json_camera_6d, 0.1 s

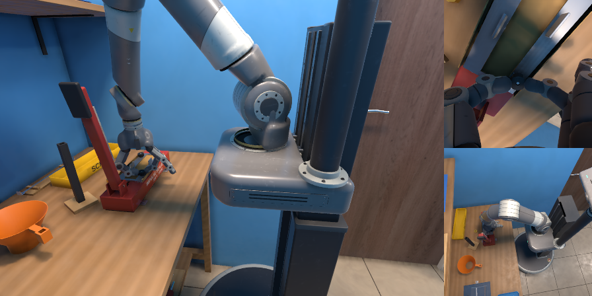R -288 90 830, 1 90 43, 91 -19 38, 18, tips 0 -22 157, 30 103 173, 0 19 159, -30 104 172. Base. Camera 511, -1 -90 -43
{"arm": {"position": [-0.288, 0.090, 0.830], "rotation": [-0.421, -0.388, 0.820, 0.907, -0.189, 0.377], "gripper": 0.018, "thumb": [0.000, -0.022, 0.157], "index": [0.030, 0.103, 0.173], "middle": [0.000, 0.019, 0.159], "ring": [-0.030, 0.104, 0.172]}, "base": [0.000, 0.000, 0.000]}

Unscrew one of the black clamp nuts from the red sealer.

{"arm": {"position": [-0.289, 0.089, 0.832], "rotation": [-0.648, -0.322, 0.690, 0.762, -0.282, 0.584], "gripper": 0.019, "thumb": [0.000, -0.023, 0.157], "index": [0.030, 0.109, 0.170], "middle": [0.000, 0.021, 0.159], "ring": [-0.030, 0.110, 0.168]}, "base": [0.000, 0.000, 0.000]}
